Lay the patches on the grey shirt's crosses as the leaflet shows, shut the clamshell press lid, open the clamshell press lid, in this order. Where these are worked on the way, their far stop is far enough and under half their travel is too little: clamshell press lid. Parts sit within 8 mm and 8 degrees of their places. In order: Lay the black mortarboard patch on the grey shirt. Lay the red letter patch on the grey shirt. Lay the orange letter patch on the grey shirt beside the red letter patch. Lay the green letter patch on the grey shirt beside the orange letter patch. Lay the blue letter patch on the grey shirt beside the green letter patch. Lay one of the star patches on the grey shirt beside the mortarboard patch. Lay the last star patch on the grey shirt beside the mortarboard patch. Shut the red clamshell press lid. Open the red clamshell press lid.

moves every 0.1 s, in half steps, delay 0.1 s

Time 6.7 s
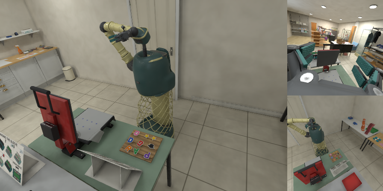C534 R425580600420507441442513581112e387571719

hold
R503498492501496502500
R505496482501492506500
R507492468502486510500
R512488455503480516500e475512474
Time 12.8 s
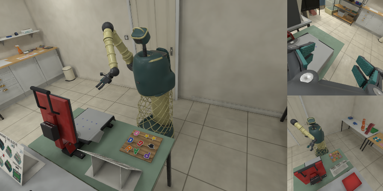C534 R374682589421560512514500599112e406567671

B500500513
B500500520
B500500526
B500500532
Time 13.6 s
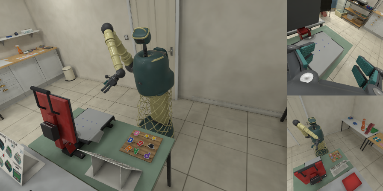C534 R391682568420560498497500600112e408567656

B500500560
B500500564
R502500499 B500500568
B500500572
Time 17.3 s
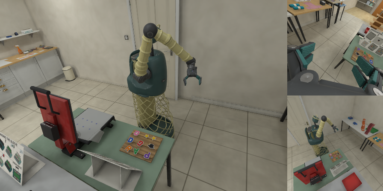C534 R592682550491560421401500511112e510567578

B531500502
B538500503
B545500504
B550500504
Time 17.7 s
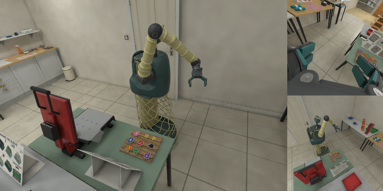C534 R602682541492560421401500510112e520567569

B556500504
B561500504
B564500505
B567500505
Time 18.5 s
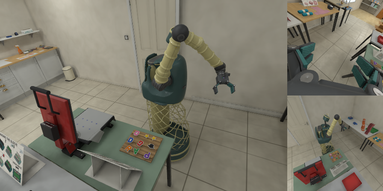C534 R645682505494561421400500507112e561567531

B567500504
B564500505
B560500504
B555500505
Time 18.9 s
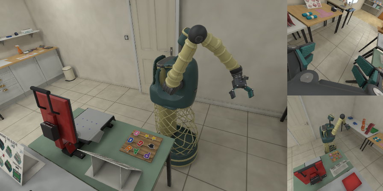C534 R667682485495561421400500506112e584567510

B550501504
B544500503
B537500501
B529500502
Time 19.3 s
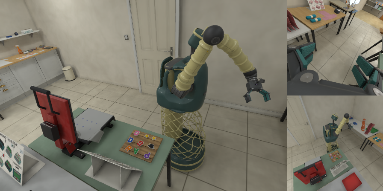C534 R686683471496561421400500505112e601567495

B522500502
B515500501
B507500501
hold
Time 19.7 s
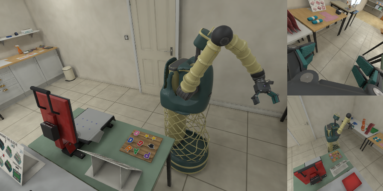C534 R694682465496561421400500505112e609567488

hold
hold
hold
hold
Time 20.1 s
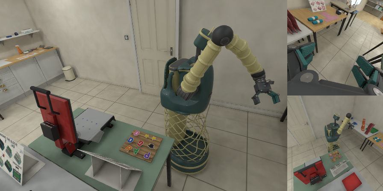C534 R694682465496560420400500505112e610567488

hold
hold
B500500497
B500500492
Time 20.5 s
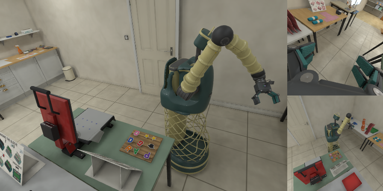C534 R694682465496560420400500505112e610567488

B500500485
B501500478
R497500499 B501500471
B500500464
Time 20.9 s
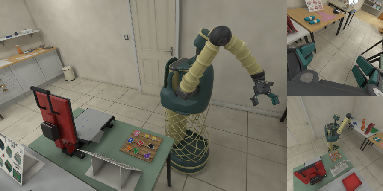C534 R689682460493560421400500509112e606567487

B500500458
B501500452
B501500447
B500500442
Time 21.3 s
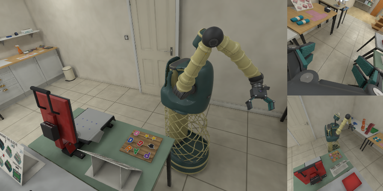C534 R672682449483560422402500522112e594567487

R498498501 B500500437
R496498502 B501500433
B501500428
B501500425
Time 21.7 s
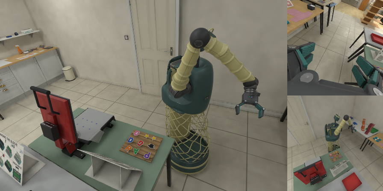C534 R645682437468560427408500540112e575566489

B501500423
B501500420
B501500419
B501500418
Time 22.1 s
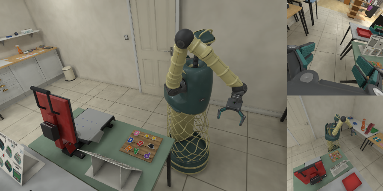C534 R610682429452561437420500561112e554567496

B501500417
B500500418
B500500419
B501500420
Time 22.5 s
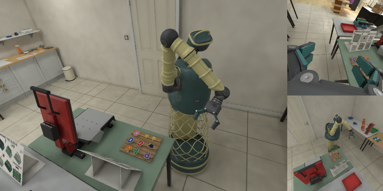C534 R571683430437561451438500579112e534567509

B501500421
B501500424
B501500427
B501500430
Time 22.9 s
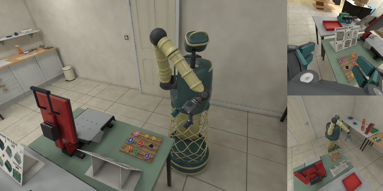C534 R535683441427561468459500591112e518567526

B501500435
B501500440
B500500444
B500500450
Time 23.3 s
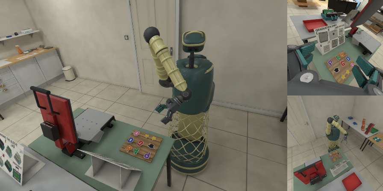C534 R508682456422561483478500598112e509567543

B501500456
B501500462
R503500497 B500500468
B500500474
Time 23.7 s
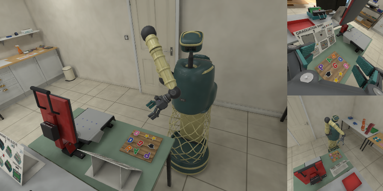C534 R491682469421561494492500600112e504567556

B500500481
B500500488
R501500497
hold
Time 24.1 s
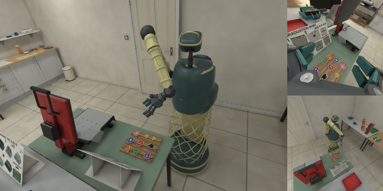C534 R485682476420561499499500600112e503566561

hold
hold
hold
R502512499500510500460
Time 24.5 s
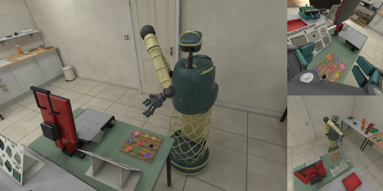C534 R485682476420560499499500600112e503567561

R506528499500520500460
R508546499500526500460
R508558499499530498467e509528428
R508570499499534498500e504538417
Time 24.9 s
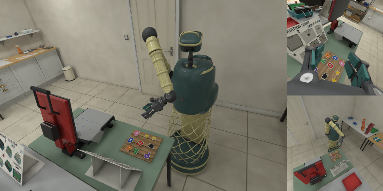C534 R486690476421561512515500599067e506569553

R506584499500536500500e503548409
R508594499500532500500e500554408
R508600499500528500500e497558411
R506602499499524498500e493562417
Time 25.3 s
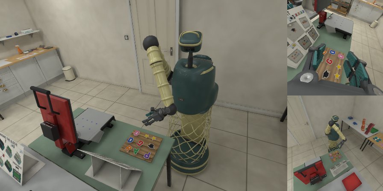C534 R488709476427561531540500592066e507579533

R506602499499522498500e490566424
R504602500499518498500e489568428
R504600500499514498500e490568434
R504590498497510499500e491564442
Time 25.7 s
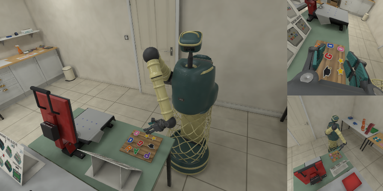C534 R489732476434561543554500584066e505594515

R503580501500508500500e492556453
R503558501e493544466
R502538499499502498500
R500518500497502499500
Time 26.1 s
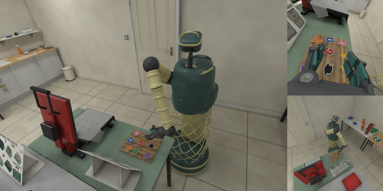C534 R489748476436561546558499581066e504607504

hold
hold
R502498499
hold
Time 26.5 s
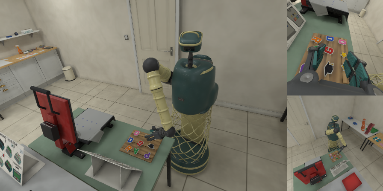C534 R489749476436562546559500581066e503608503

hold
R500524500
R500548500e473544479
R500568500e451568474
R498578501e466570469
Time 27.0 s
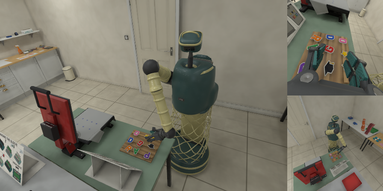C534 R489754476436562546559500581066e501613500

R498572501e491560467
R502560499e497550473
R503546501e476548485
R498538501e460548494
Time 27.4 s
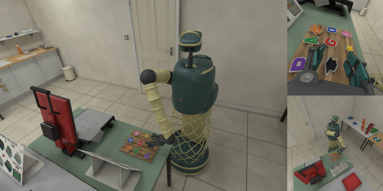C534 R489770475436561547559500581066e496627494

R497530499e470536496
R502524499
R503512501
R501504502
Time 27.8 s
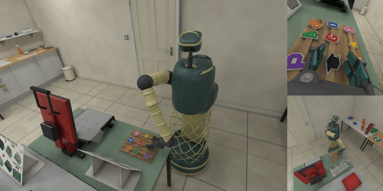C534 R489777476437562547559500581066e491635492

hold
R500500500500500500478
hold
hold
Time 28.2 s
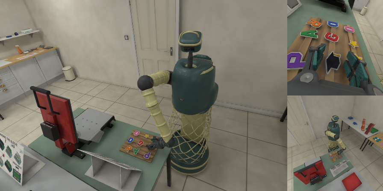C534 R489778476436562546559500581061e491635492

hold
hold
R500500500500500500495
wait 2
R491476504
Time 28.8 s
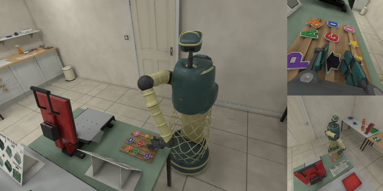C534 R489778476436562547559500581048e491635492

R476454511
R455442522e469448543
R433442532e458448552
R420448536e458450557
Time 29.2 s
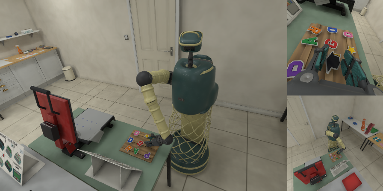C534 R484769478436562546559500581048e488627498

R416454538e458454557
R414456537e458458557
R410460539e460462558
R408466539e460468558
